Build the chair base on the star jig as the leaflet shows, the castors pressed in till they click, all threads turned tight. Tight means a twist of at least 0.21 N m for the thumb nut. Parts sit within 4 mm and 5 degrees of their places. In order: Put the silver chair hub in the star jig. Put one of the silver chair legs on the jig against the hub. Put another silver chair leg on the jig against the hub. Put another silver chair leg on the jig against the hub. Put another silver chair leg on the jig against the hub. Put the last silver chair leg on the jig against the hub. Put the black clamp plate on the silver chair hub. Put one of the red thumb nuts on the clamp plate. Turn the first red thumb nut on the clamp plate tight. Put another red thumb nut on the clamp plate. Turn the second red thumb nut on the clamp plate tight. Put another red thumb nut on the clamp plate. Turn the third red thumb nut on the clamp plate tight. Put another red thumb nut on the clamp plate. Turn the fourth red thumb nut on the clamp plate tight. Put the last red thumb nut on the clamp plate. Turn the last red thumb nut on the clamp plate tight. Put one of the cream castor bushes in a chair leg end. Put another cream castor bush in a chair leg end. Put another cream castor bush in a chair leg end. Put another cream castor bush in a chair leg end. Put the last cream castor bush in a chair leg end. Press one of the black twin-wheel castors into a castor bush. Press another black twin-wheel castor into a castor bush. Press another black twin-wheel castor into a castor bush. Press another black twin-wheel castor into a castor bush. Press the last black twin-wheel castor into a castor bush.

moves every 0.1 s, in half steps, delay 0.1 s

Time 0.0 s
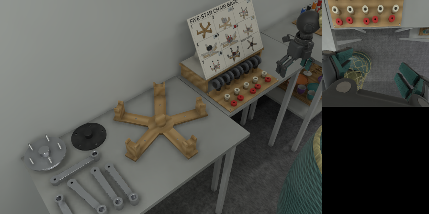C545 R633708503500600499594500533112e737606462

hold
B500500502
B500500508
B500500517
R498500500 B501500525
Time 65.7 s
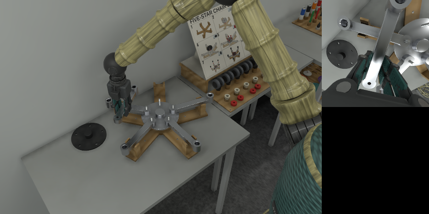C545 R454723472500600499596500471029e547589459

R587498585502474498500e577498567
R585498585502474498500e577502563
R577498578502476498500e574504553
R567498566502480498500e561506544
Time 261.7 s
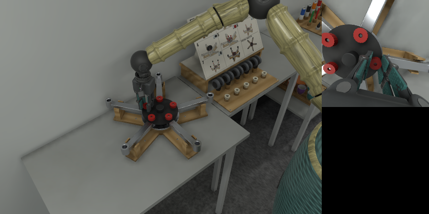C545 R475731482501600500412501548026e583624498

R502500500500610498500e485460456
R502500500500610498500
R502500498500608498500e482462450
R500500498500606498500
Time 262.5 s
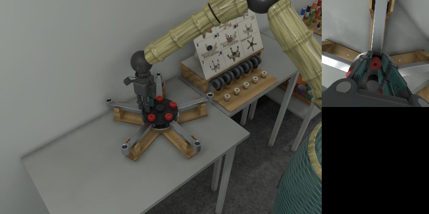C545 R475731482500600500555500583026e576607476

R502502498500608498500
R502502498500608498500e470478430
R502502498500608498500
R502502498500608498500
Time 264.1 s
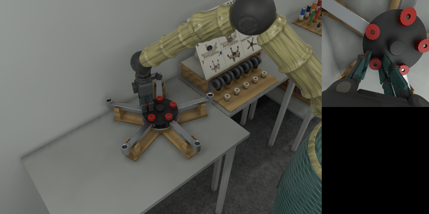C545 R475731482501600500528500404037e557600433

R500500500500496500500e503500508
R498500500500468500500e511498527
R500500500500434500500
R500500500500410500500
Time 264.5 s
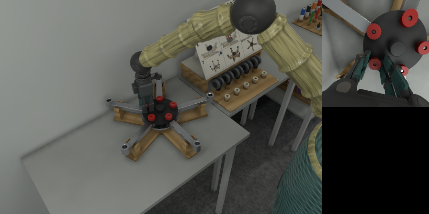C545 R475731482501600500538500407037e558600436

R500500500500396500500e533500574
R500498500500390500500
R502498500498390500500
R500498500498390500500
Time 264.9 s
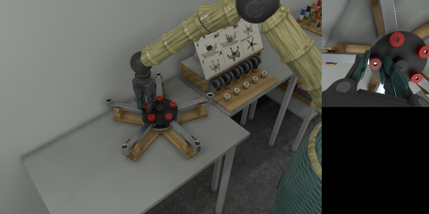C545 R475731482501600501591499459037e565599450

R498500500500390500500e533518578
R500500500500390500500
R502500500498392500500
R500500498498390500500e528530570
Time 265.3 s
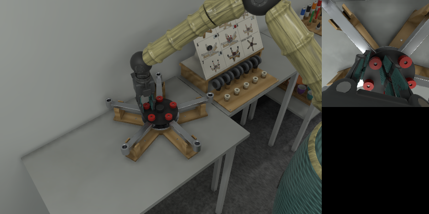C545 R475731482501600500591499541037e571603467

R500500498500390500500
R500500500500390500500e526536566
R500500500500392500500
R500500502500390500500
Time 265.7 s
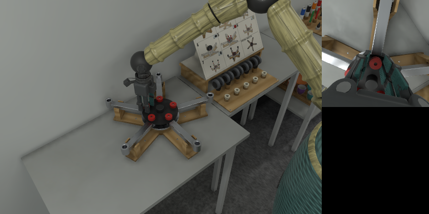C545 R475731482501600500530499595037e577610481

R500500500498390500500e520544555
R500500498498390500500
R500500500500390500500e517544546
R500500498500390500500
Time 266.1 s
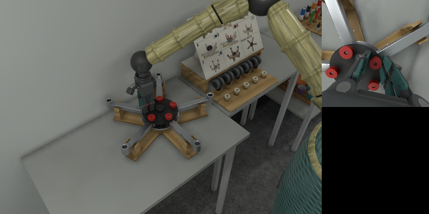C545 R475731482501600500449501586037e582619493

R500500498500390500500
R500500500500392500500e512540536
R500500500500394500500
R500500500500394500500e509540529
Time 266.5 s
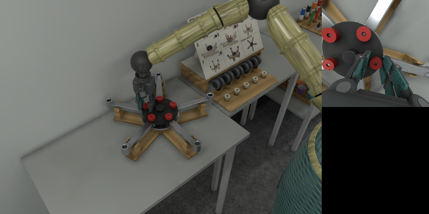C545 R475731482501600500402501520037e584628501

R500500498500394500500
R500500498500414500500
R500500500500440500479
R500500500500466500500e501516510
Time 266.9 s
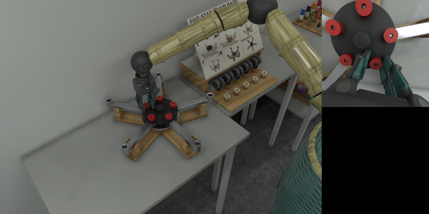C545 R475731482500600500415501448037e586635506

hold
hold
hold
R502500500500520500500
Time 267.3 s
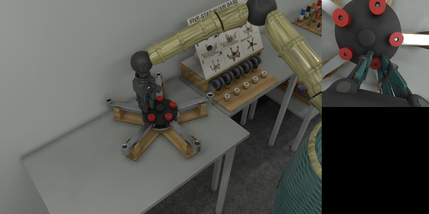C545 R475731482500600500424500435024e586637508

R502500500500552500500
R502500500500580500500e494476483
R502500500500598500500
R502500500500608500500e491464473
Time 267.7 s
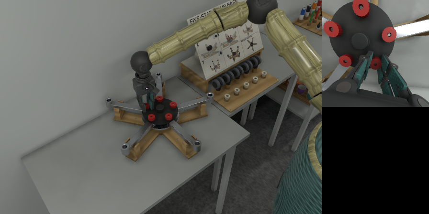C545 R475731482500600500406500465024e586634505

R502500500500612500500
R502500500500612500500e490462469
R502500500500610500500
R500500498500612500500
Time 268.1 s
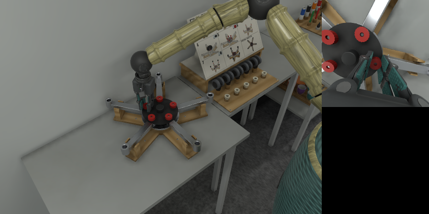C545 R475731482501600500410501544024e584626499

R500500498500612500500e485460458
R500500498500610500500
R502500500500610498500e482460451
R500500498500608498500
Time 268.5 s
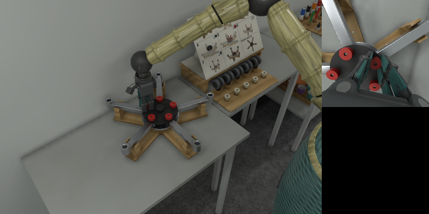C545 R475731482500600500472500596024e581617490

R500500498500610498500e478462445
R500500498500610498500
R500500498500608498500
R500500498500608498500e473470436
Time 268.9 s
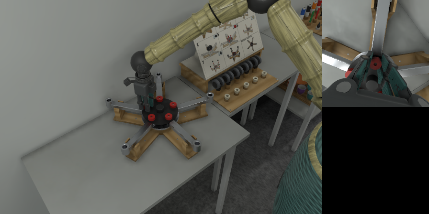C545 R475731482500600500552500585024e576608478

R500502498500608498500
R500502498500608498500
R500502498500608498500e470480430
R500502498502608498500
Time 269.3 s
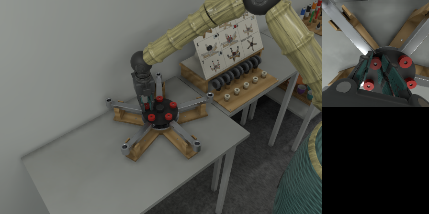C545 R475731482500600499598500520024e570602464

R502502498502608498500
R500502498500608498500e467494426
R502502498500608498500
R502502498500600498500e468502430
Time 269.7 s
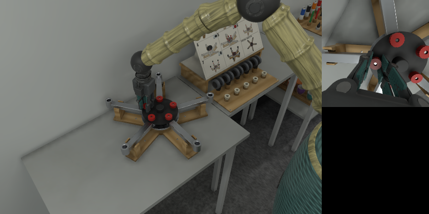C545 R475731482500600500574500433024e562599444

R500502498500586498500
R500502498500558498500
R500502498500524498500
hold
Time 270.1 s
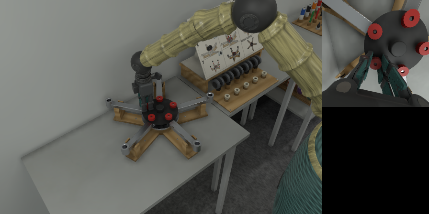C545 R475731482500600500530500405024e558600435

hold
R502502498500498498513
hold
hold
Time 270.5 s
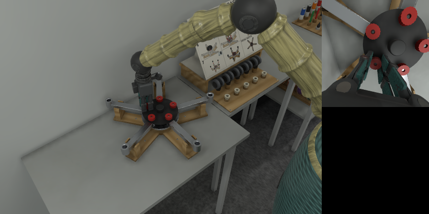C545 R475731482500600500528500404028e558600434

hold
R500500500500492500500
R500500500500460500500e514496534
R500500500500424500500
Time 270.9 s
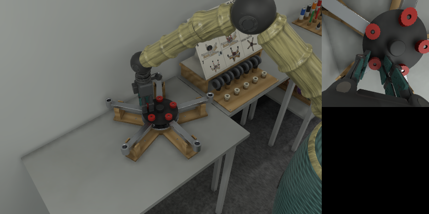C545 R475731482501600500531500405037e558600435

R500500502500402500500
R500500500500394500500
R500498498500390500500e535506579
R500498500498390500500
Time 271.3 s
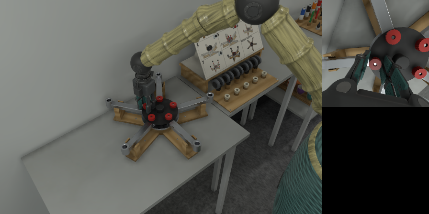C545 R475732482501600500584500446037e563599448

R500498502498390500500
R500500500500390500500e531522574
R500500498500390500500
R500498500500390500500
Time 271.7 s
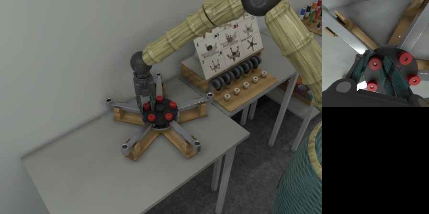C545 R475731482501600500596499527037e571603465

R500500500500390500500e526532570
R500500498500392500500
R500500500498390500500
R500500500498390500500e521542559
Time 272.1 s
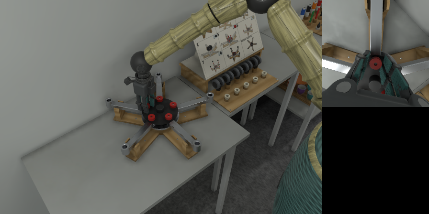C545 R475731482501600500544499590037e577609480

R500500500500390500500
R500500500500392500500e518542550
R500500498500392500500
R500500500500390500500e515544546
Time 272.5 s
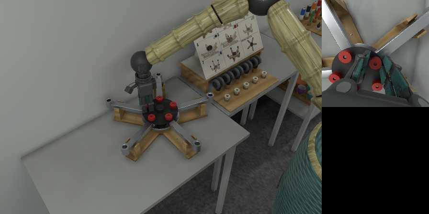C545 R475731482501600500463500593037e581618491

R500500500500388500500
R500500500500390500500
R500500498500392500500e510540533
R500500498500394500500
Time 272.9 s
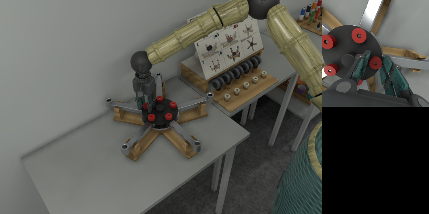C545 R475731482501600500403500524037e585629502

R502502500500396500500e509538527
R500500500500398500500
R500500500500420500500
R500498500500448500479e503518512
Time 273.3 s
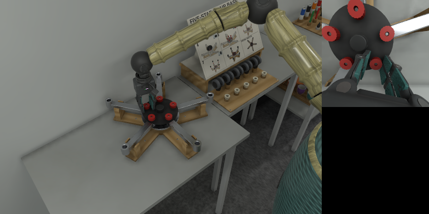C545 R475731482500600500410500456037e586635506

R500500498500474498500
hold
R500500500500500500500
R500500500500504500500
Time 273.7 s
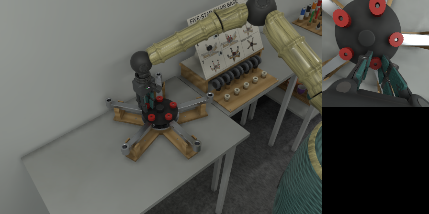C545 R475731482501600500424501435026e586637508

R500500500500528500500
R500502500500560500500
R500502500500586500500e496476483
R500502500500600500500
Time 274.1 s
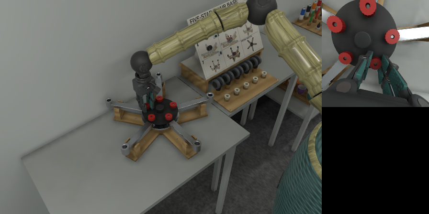C545 R475731482501600500411500454026e586635506

R500502500500606500500e493466475
R500502500500606500500
R500502500500606500500e489464471
R500502500500606498500
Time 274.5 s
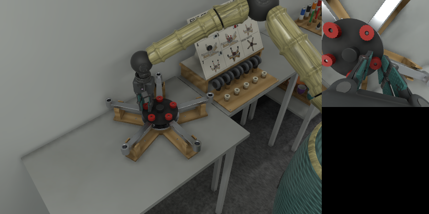C545 R475731482500600500405500530026e584628501

R500502498500606498500e486462462
R500502498502608498500
R500504498500608498500e483462456
R500504498500606498500
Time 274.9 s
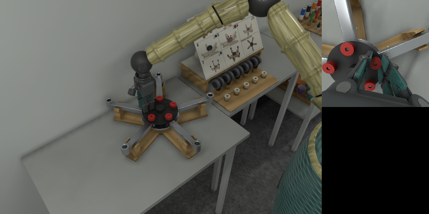C545 R475731482500600500465500594026e581617490

R502504498500606498500e480464451
R500504498500606498500
R500504498500606498500e477466443
R500504496500606498500
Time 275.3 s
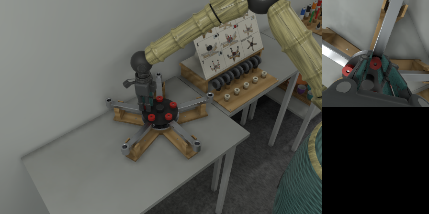C545 R475731482500600500535500594026e578611482

R500504496500606498500e473470436
R500506496500604498500
R500506496500606498500
R500506496500606498500e468480430
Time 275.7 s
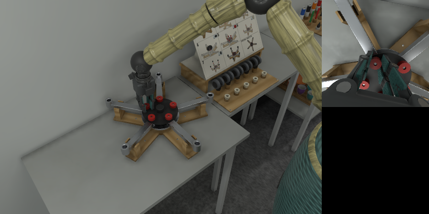C545 R475731482500600500592500539026e572604469

R500506496502606498500
R500506496502604498500e466488428
R500506496500594498500
R500506496500578498500
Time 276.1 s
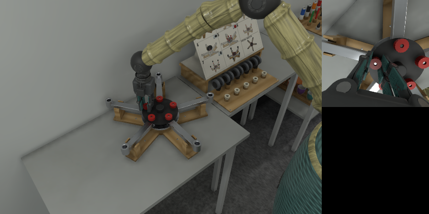C545 R475731482500600500592500461026e566600454

R500506496500548498500
R500506496500518498500
R500506496500506498500
hold
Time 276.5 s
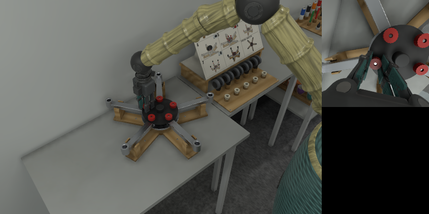C545 R475731482500600500572500431026e563599446

R500506496500502500512
hold
hold
hold
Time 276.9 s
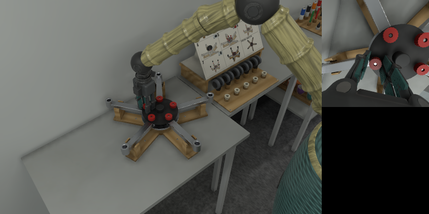C545 R475732482500600500571500430038e563599446

hold
hold
R500480496
R504460498500498498503
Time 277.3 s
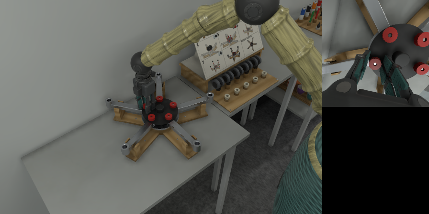C545 R475731482501600500571500430038e562599446

R529452507500486498500
R560460519502474498500
R589476529502464498500e574456537
R605490533502456498500
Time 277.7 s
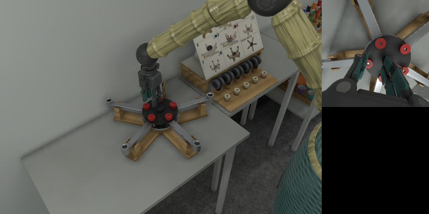C545 R487722486502600502582500443041e575590449

R611498535502452498500
R612500537502452498500
R613500535502452498500e593474547
R611500535504452498500e595478546
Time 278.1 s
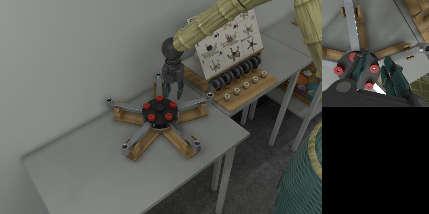C545 R508722493501600503596500472041e589585456

R610500537504452498500e598480542
R613498535504452498500e602484540
R613498535504452498500e608488539
R612500537504452498500e612494537
